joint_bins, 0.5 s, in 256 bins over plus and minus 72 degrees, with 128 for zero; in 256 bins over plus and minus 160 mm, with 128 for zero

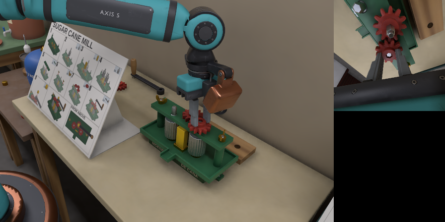R joints 38 10 88 -8 77 61, 606 -467 160, -2 -15 -99, 99 -14 0, 27. Base. Camera 172 -875 591, 51 64 -57, 80 -60 4

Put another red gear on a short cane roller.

128 128 128 128 128 128 87 128 128 128
